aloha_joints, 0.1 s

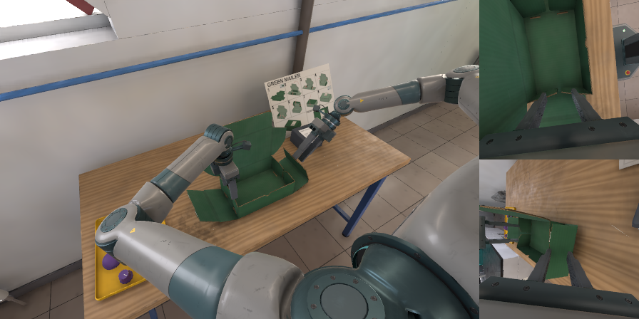R joints 79 55 -104 99 -59 42 -156, 579 -193 104, 3 68 -73, -2 -73 -68, 40. L joints 64 32 -73 101 70 -92 -27, 587 128 87, 0 -8 -100, -100 3 -1, 63. Torso joints 767. Base. Camera 91 336 762, 64 -33 -70, -48 -88 -3
[1.109, 0.562, -1.277, 1.770, 1.228, -1.600, -0.468, 0.49, 1.383, 0.961, -1.815, 1.735, -1.028, 0.729, -2.728, 0.31, 0.767, 0.000, 0.000, 0.000]

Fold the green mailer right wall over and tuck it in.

[1.092, 0.561, -1.290, 1.757, 1.214, -1.588, -0.475, 0.52, 1.383, 0.956, -1.815, 1.733, -1.028, 0.728, -2.725, 0.32, 0.765, 0.000, 0.000, 0.000]
